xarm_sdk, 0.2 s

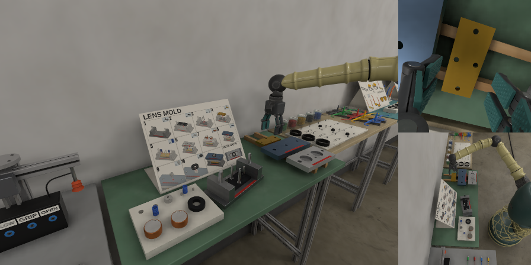R 812 -448 94, 1 0 -100, 100 -8 1, 70. Camera 264 410 475, 75 -54 -38, -59 -81 -2
arm.set_servo_cartesian([811.9, -447.6, 93.8, 179.6, -0.1, 85.6])
arm.set_gripper_position(530)

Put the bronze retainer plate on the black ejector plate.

arm.set_servo_cartesian([811.4, -447.0, 81.2, 179.6, -0.1, 85.6])
